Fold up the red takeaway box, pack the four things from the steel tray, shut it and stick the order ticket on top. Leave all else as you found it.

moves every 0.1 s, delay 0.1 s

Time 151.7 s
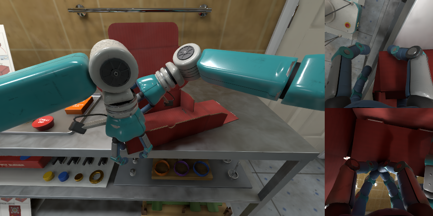C534 R472554326417554485488457410003t500492619i505500618m500508620r496500619e564516281 L480570304500600502411499545043t500528623i528500623m500472623r473500623e415526274 E500534

Rt500515489i478500481m500475479r522500479
Rt500509494i486500490m500484488r515500489
Rt500491504i510500505m500509504r491500505
R497494498501500498500t500499500i499500499m500496497r501500498
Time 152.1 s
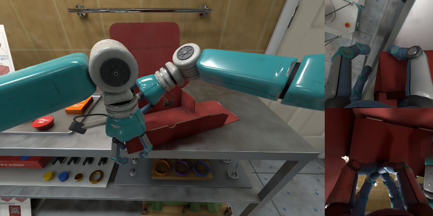C534 R472554327417554485488457410004t500491619i505500618m500509620r495500619e564516281 L480570304500600502411499545043t500528623i528500623m500472623r473500623e414526273 E500534

R493488496501500497500t500508494i488500490m500484488r513500489
R494489497501500497500t500513491i483500486m500479484r517500485 Lr501500500
R499494499t500511493i484500489m500482487r516500488
Rt500511493i483500488m500480486r517500487
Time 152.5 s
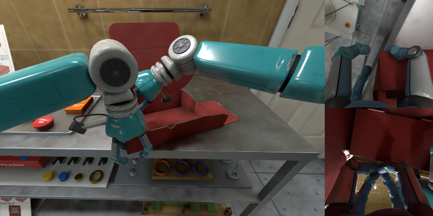C534 R471551326419558486486459410002t500492618i505500617m500507618r496500617e565514282 L480570304500600502411499545043t500528623i528500623m500472623r473500623e414526273 E500534

Rt500513492i481500486m500478484r519500485 Lt500499500
Rt500507495i487500491m500485490r513500491
R502498500500500498500t500501500i496500498m500494497r505500498
R510498502501501492500t500494503i505500503m500503502r495500503 L500498499r501500500
R518497505502502486500t500494503i506500504m500505503r494500504 L501498499t500499499r500500499
